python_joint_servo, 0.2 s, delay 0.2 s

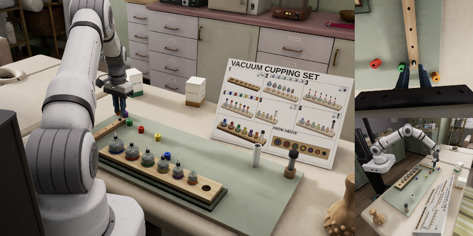R joints -13 59 70 0 51 34, 717 153 75, 0 0 -100, 36 93 0, 20. Torso joints 518. Base. Camera -394 -309 698, 86 18 -48, 21 -98 1
arm.servo_j([-0.230, 1.033, 1.217, -0.001, 0.892, 0.601])
arm.gripper.move(0.020)
torso.move(0.518)
base.move(0.000, 0.000, 0.000)

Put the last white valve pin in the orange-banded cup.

arm.servo_j([-0.230, 1.059, 1.210, -0.001, 0.872, 0.601])
